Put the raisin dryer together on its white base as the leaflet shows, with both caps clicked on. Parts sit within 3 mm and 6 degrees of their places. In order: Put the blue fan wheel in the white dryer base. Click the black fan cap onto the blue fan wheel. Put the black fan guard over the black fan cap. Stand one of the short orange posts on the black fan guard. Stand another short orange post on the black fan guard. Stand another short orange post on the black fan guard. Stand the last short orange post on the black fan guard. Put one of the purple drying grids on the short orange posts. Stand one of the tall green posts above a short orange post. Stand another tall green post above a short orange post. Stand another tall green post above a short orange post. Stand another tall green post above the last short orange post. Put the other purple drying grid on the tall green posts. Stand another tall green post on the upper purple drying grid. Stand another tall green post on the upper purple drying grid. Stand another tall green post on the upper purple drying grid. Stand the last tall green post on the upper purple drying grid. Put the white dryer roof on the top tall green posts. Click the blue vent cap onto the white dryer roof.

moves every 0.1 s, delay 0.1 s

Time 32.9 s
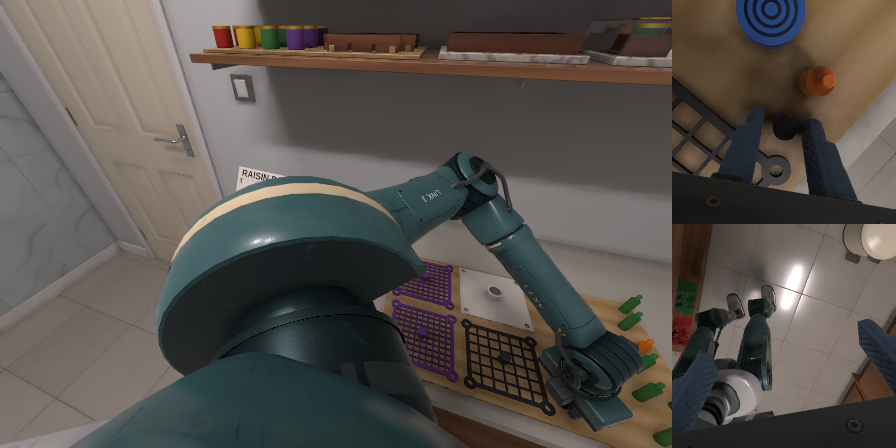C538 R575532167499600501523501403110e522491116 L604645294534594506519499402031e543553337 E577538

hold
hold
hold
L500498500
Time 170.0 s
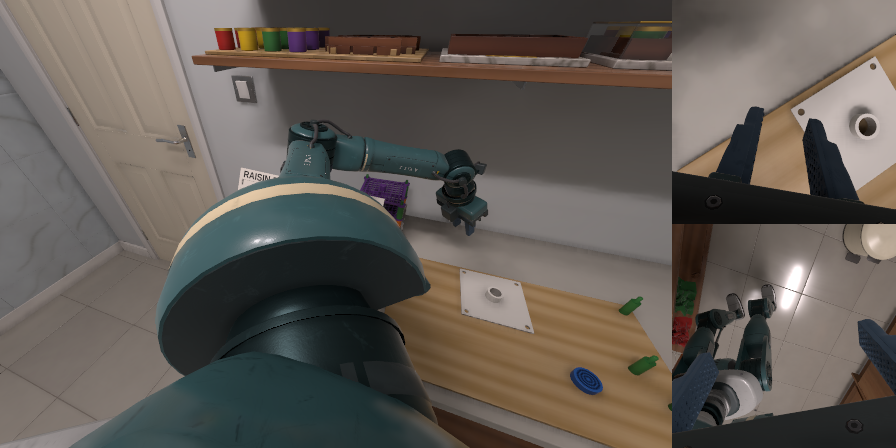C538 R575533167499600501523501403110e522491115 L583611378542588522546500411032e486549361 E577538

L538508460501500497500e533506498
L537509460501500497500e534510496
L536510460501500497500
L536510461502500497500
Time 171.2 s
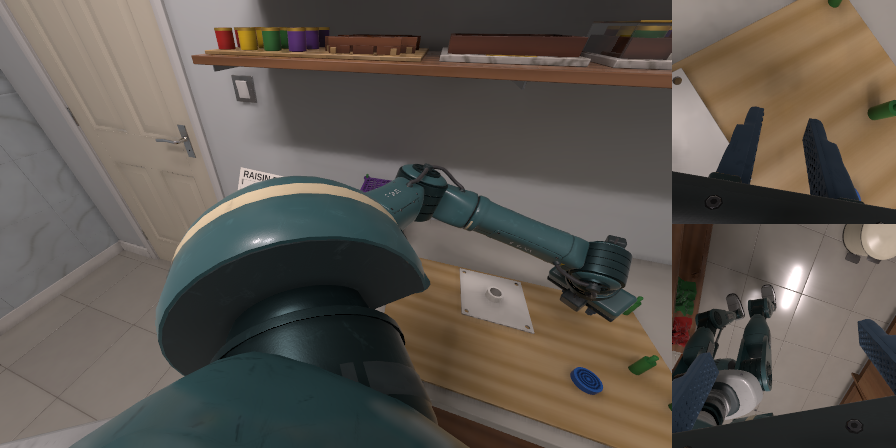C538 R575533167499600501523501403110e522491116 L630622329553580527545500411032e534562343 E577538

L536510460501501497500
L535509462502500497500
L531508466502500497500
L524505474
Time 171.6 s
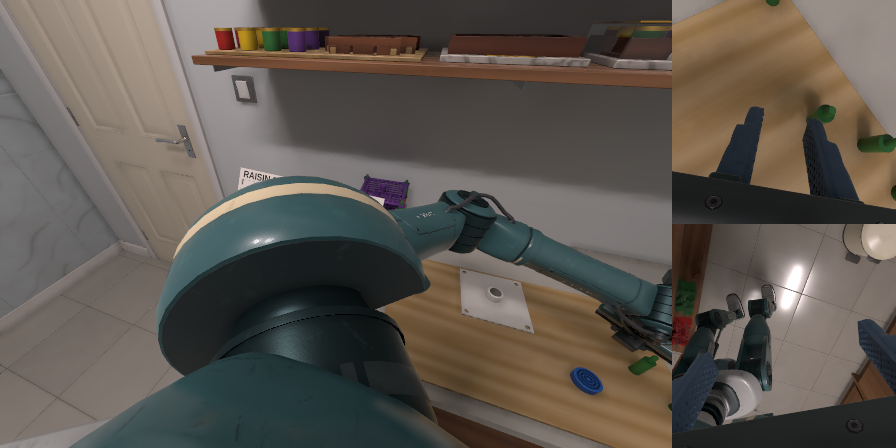C538 R575533167499600501523501403110e522491116 L645626313556578528545500410032e547566327 E577538

L517503482500500498500
L509501490
L503501496
hold
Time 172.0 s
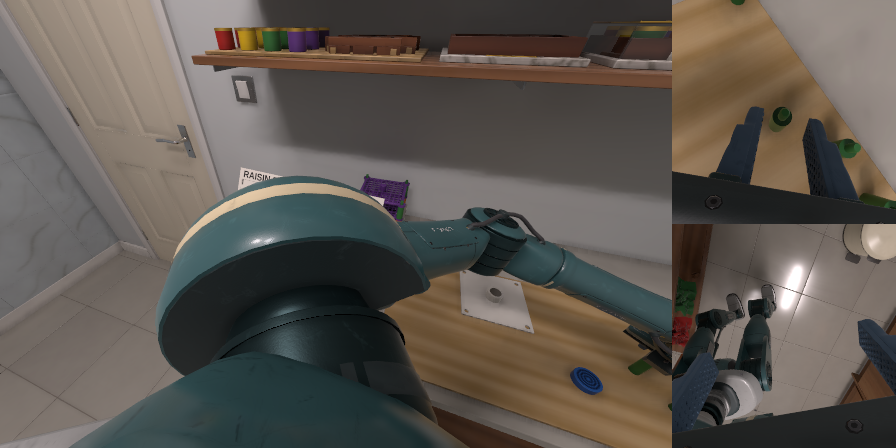C538 R575533167499600501523501403110e522491116 L650627308558577528545500411032e551567321 E577538

hold
L503506502500501500500
L507512504
L511519505
L512521505
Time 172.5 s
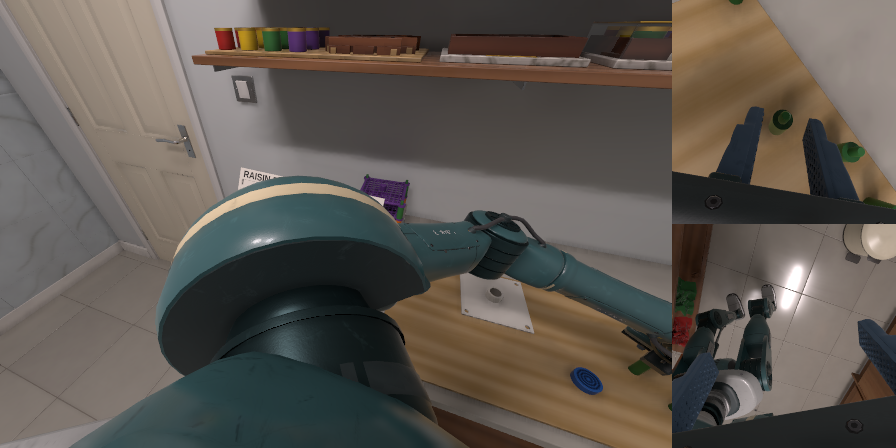C538 R575533167499600501523501403110e523491115 L652630309558577528544500410032e552569318 E577538

L508521504
L504519502
L501516501
L501512500
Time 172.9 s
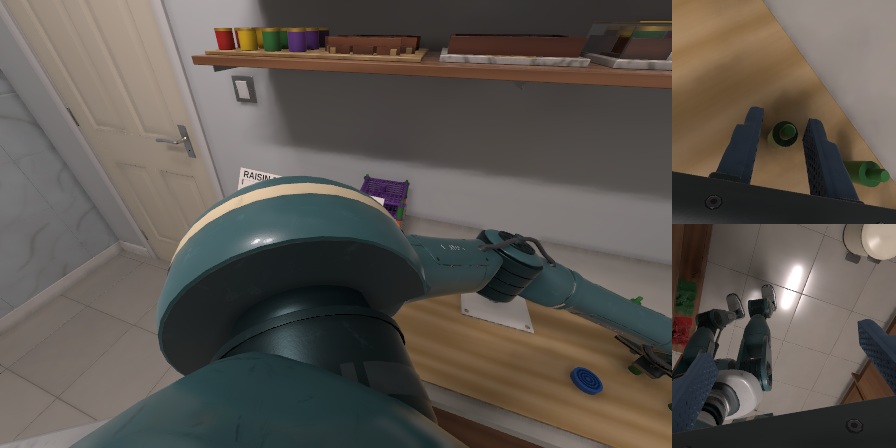C538 R575533167499600501523501403110e522491115 L654639311558577528544500410032e554573311 E577538

L501507500
L500503500
hold
hold
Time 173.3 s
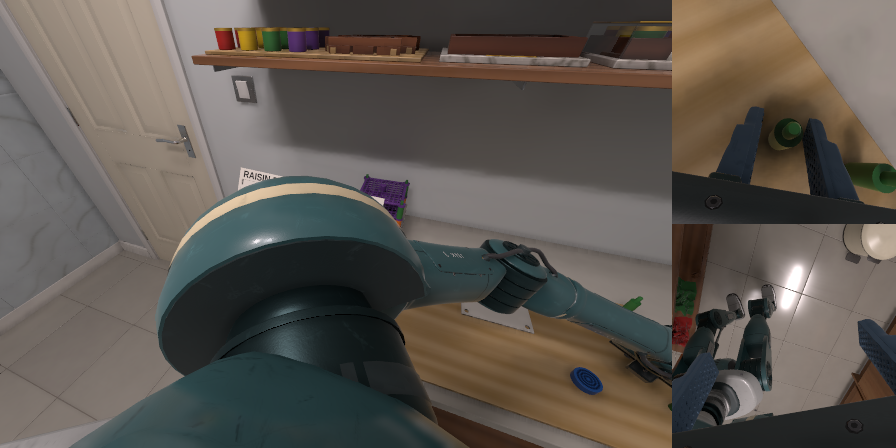C538 R575533167499600501523501403110e522491115 L655641311558577528544500410032e554574310 E577538

L500500500501501500467
L500500500
L500500500500500500500
hold
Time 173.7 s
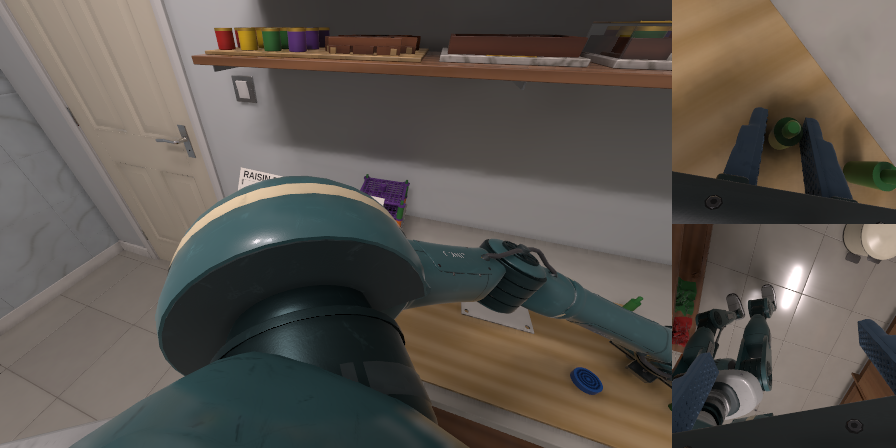C538 R575533167499600501523501403110e522491115 L655641311558577528543500410018e554574310 E577538

hold
hold
L500498500
L499490501
L497482505500499500500
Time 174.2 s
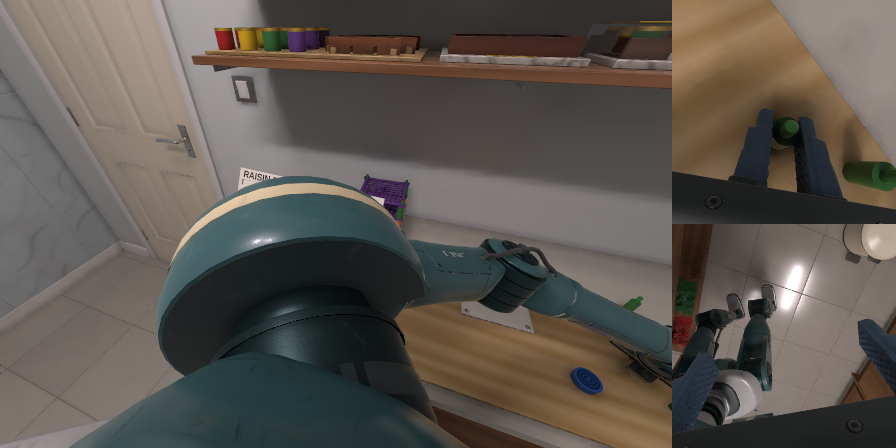C538 R575533167499600501523501403110e522491115 L654641311558577528543500410018e554574310 E577538

L487481518500497500500
L476485531500495500500
L468487541500493500500
L466487543500492500500e473489543
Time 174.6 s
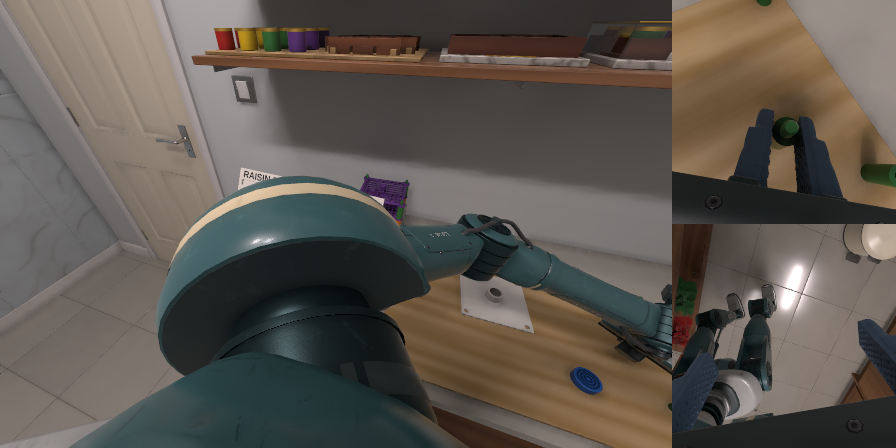C538 R575533167499600501523501403110e522491115 L648634319557576531548500412018e549571322 E577538

L466487543500492500500e472488539
L466488544500492501500e471489535
L466488544500493501500e469490532
L466487544500493500500e468489530
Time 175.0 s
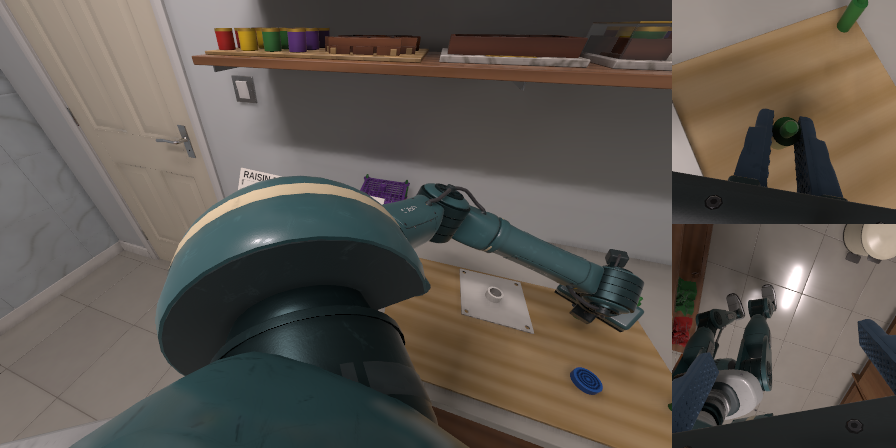C538 R575534167499600501523501403110e522491115 L631628340552576538558500419018e534565341 E577538

L466487543500492500500
L465488543500492500500
L466487544500492500500
L466487544500492500500
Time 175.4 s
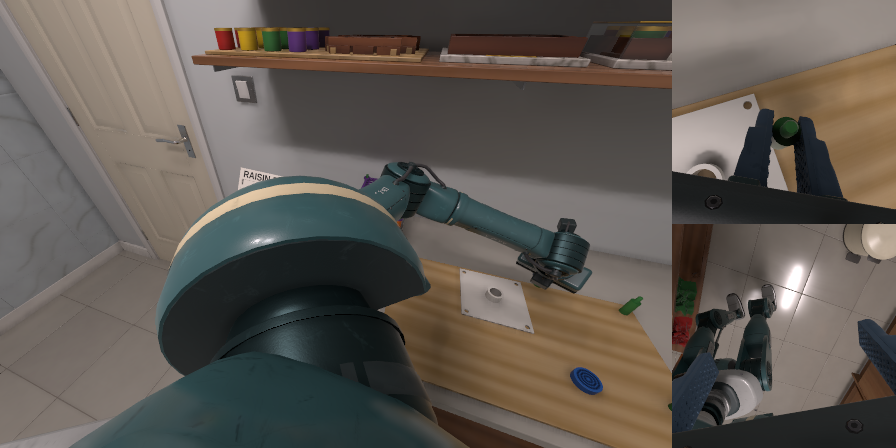C538 R575533167499600501523501403110e522491115 L616622358548576543567500426018e520561352 E577538

L466487543500492501500
L465488543500493501500
L466487543500493500500
L466487543500492500500
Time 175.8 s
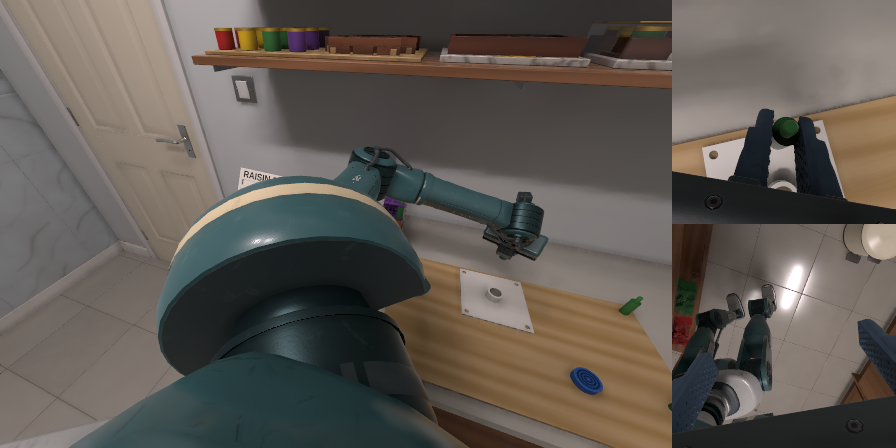C538 R575533167499600501523501403110e522491115 L602617375543576548575500434018e506557358 E577538

L466487543500492500500
L466487543500492500500e472485507
L466487543500492500500
L466487543500492500500
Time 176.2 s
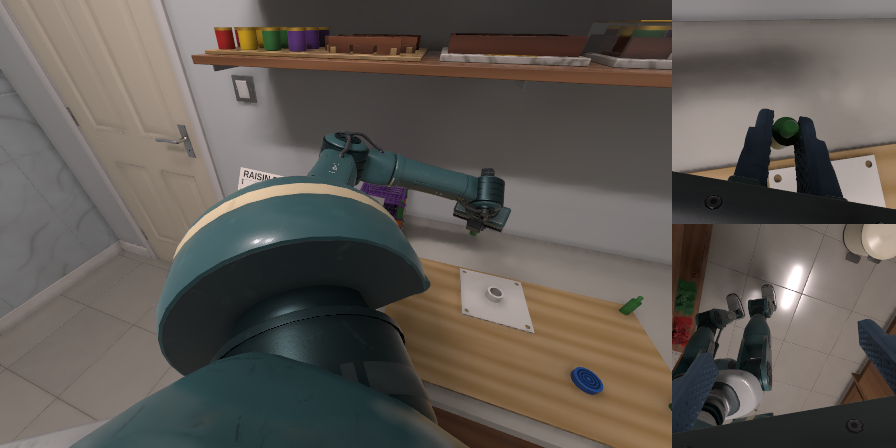C538 R575533167499600501523501403110e522491116 L587610393537576553582500443018e494551360 E577538

L465487543500493500500
L465487543500493500500
L465487544500492500500
L466487543500492500500
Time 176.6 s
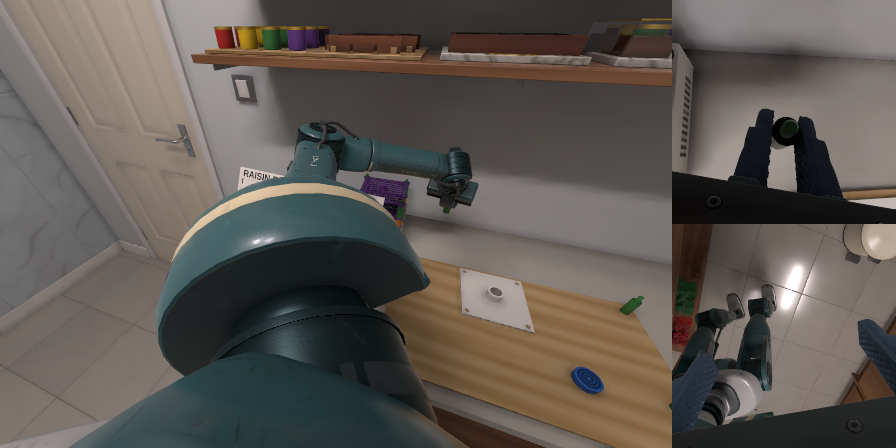C538 R575533167499600501523501403110e522491116 L572605411531577556588500452018e485548361 E577538

L466487542500492500500
L466487542500492500500
L468487540501493500500
L470488537501494500500
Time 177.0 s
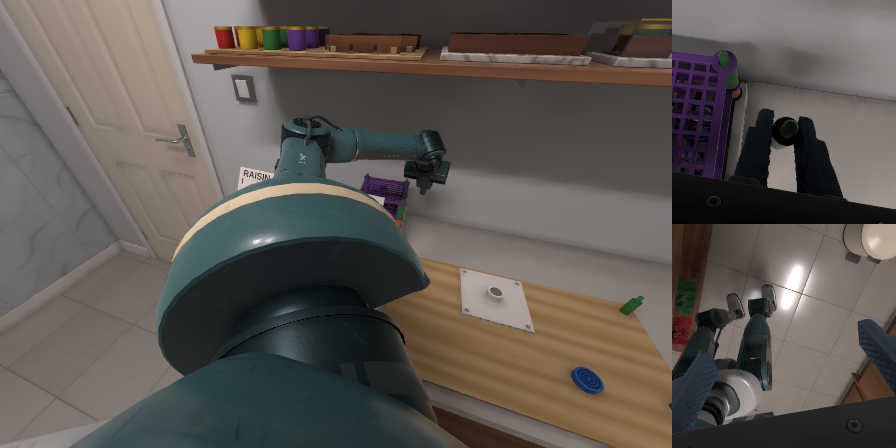C538 R575533167499600501523501403110e522491116 L558600428525577559592500462018e479546361 E577538

L476491529500495500500
L483494521500496500500
L492496511
hold
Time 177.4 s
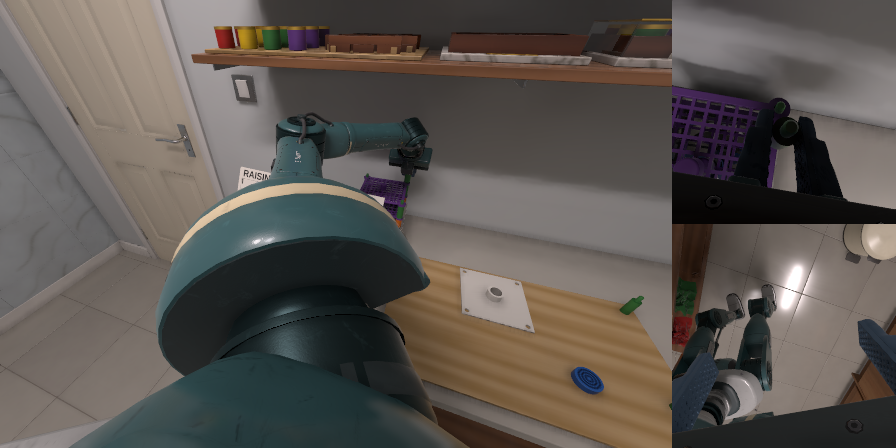C538 R575533167499600501523501403110e522491116 L550597437522576561594500467018e478546360 E577538

hold
hold
L503501506
L506502513
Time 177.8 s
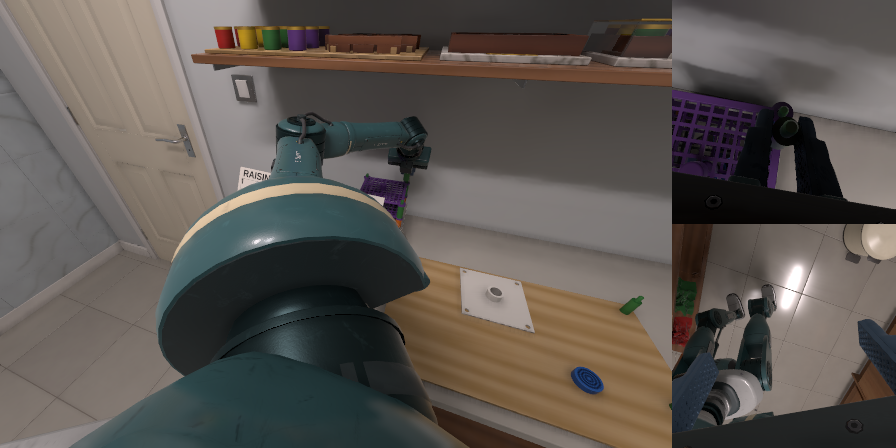C538 R575533167499600501523501403110e522491116 L551597438521576561594500467018e479546361 E577538

L508502517
L507502515
L504504509
L501507503
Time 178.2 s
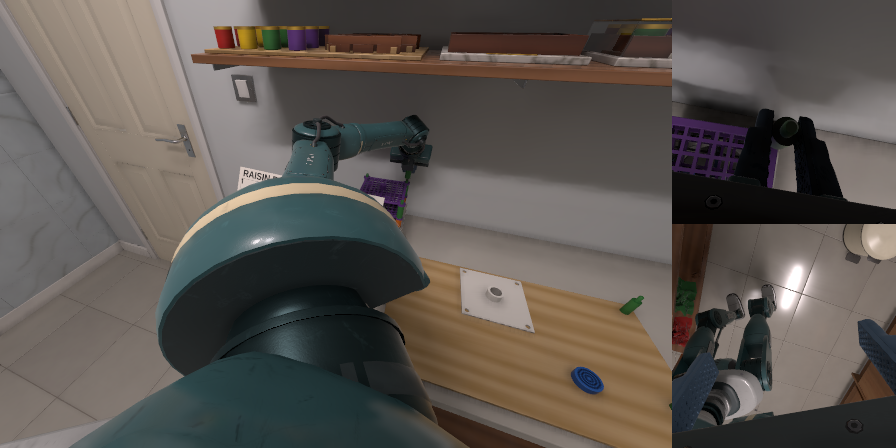C538 R575533167499600501523501403110e522491116 L553598444521577561594500467018e485547361 E577538

L500509500
L500509500
L500509500
L500508500
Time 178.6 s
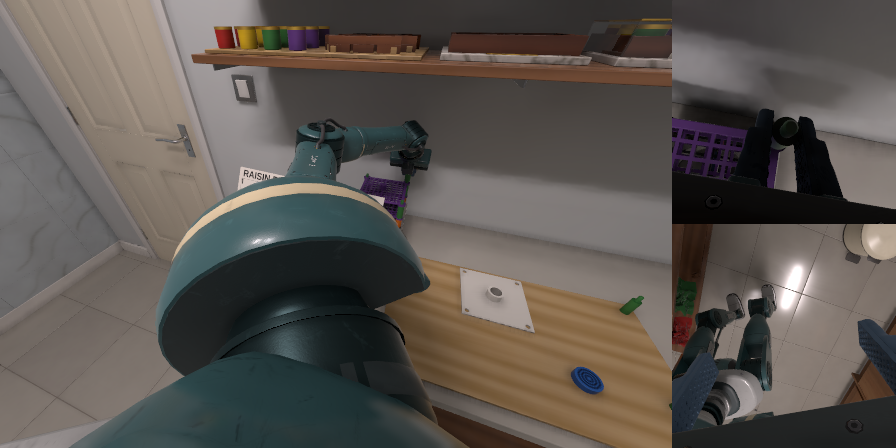C538 R575533167499600501523501403110e522491116 L553601444521576561594500467018e487548361 E577538

L500505500
L500502500
hold
hold
L500502500500500500514
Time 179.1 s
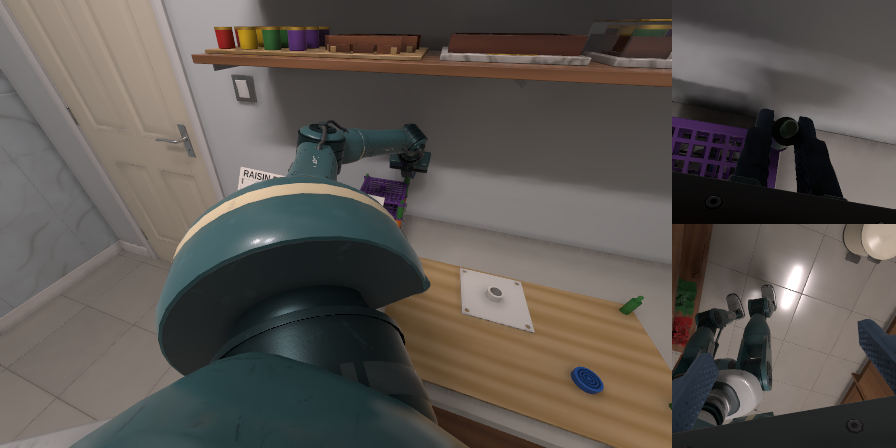C538 R575533167499600501523501403110e522491116 L553603444522576561594500467018e487549361 E577538

hold
hold
hold
L500494500
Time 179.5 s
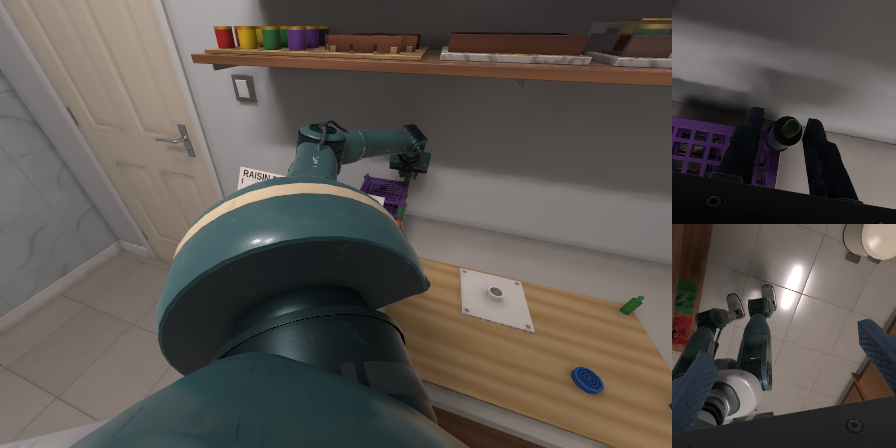C538 R575533167499600501523501403110e522491116 L553603444522576561594500467032e487549361 E577538

L500484500
L501472498
L502463495
L508467485500502500500
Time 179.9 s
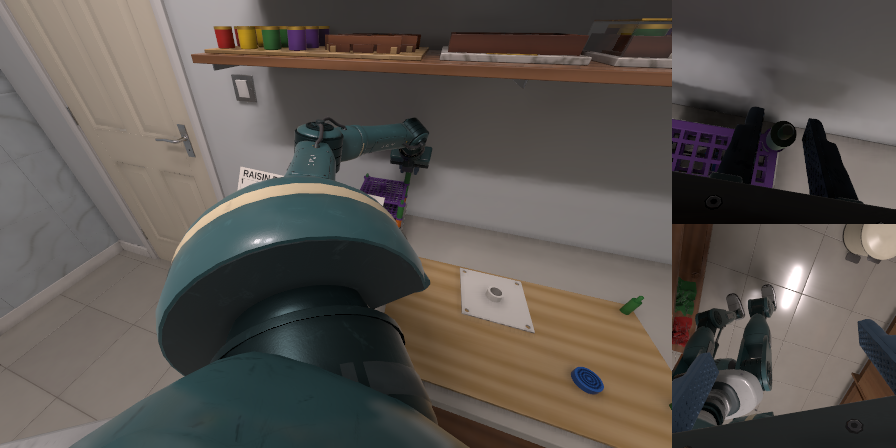C538 R575533167499600501523501403110e522491116 L553597444522576561594500467032e486548361 E577538

L518483469500504500500e491493500
L524498456500506500500e491495500
L527507451500507500500e495498500
L527512450499507501500e499501500
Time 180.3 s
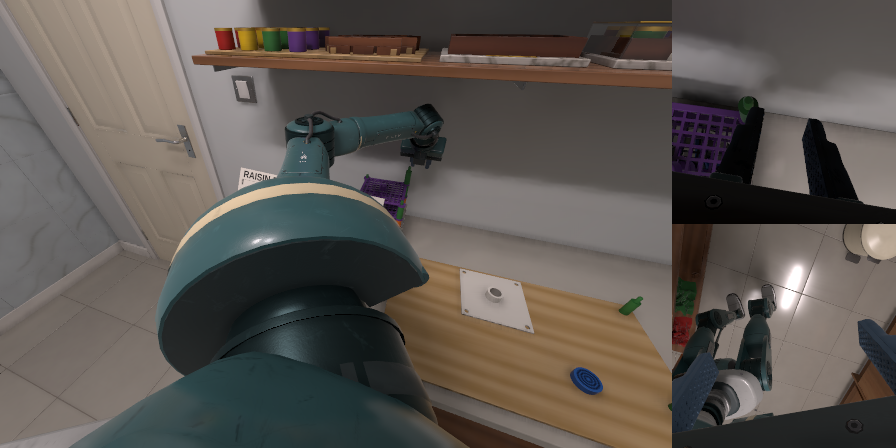C538 R575533167499600501523501403110e523491115 L560589432525576560593500462032e482546361 E577538

L527513450499506500500
L527513450500506500500
L527513451500507500500
L528513451499507500500
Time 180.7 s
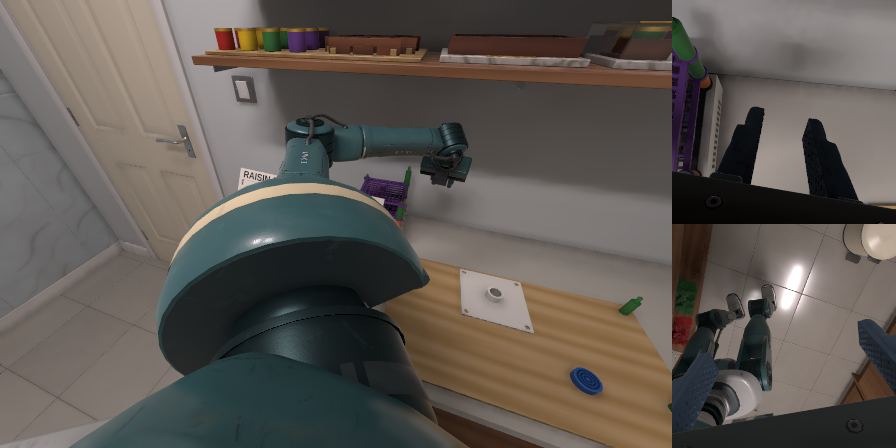C538 R575534167499600501523501403110e523491115 L573595409531576557588500453032e484547361 E577538

L527512450499507500500
L527512450500507500500
L527512450500506500500
L527512450500506500500e525505498
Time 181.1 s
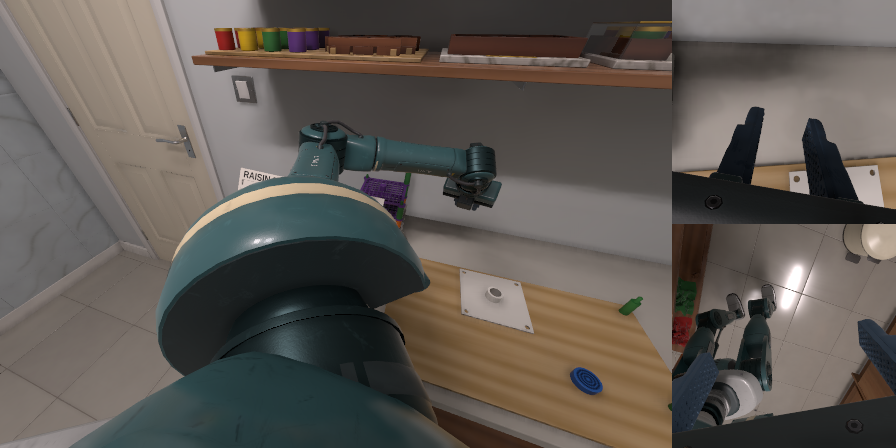C538 R575534167499600501523501403110e523491115 L585600389536576554583500444032e492550361 E577538

L527512451500507501500
L527511450500507500500
L527513449499507500500
L527512450499507500500
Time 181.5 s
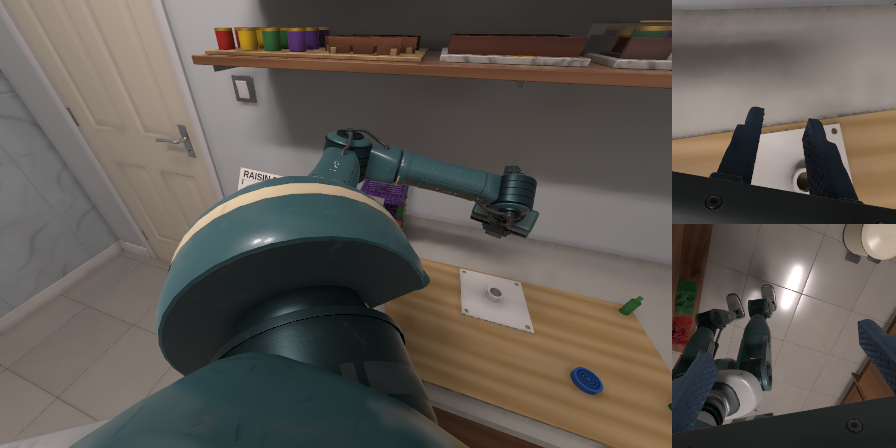C538 R575533167499600501523501403110e522491115 L595604371540576551578500438032e500552359 E577538

L527512450500507500500
L527512450500506500500e534509487
L527512450500506500500e536508484
L527512451500506500500e535509482
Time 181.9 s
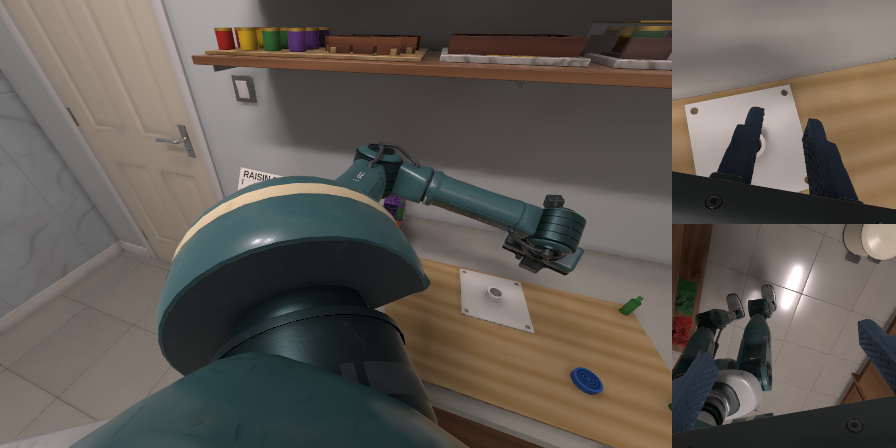C538 R575533167499600500523501403110e522491115 L608610347545576546571500430032e518557353 E577538

L526512450500507500500e535511479
L526512450500507500500e534510477
L527511450500507500500
L527511450500507500500
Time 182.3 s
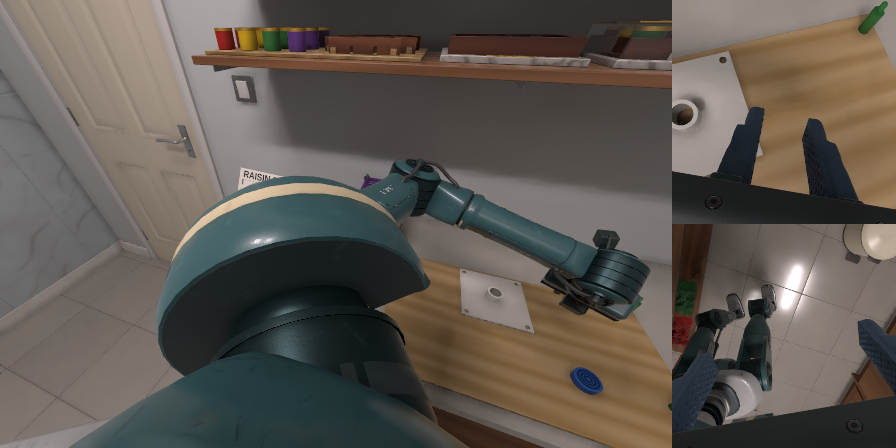C538 R575533167499600501523501403110e522491115 L619615327549576541564500423032e533561344 E577538

L526512449500507500500
L526512449500507500500
L526512450500506500500
L526512451500506500500
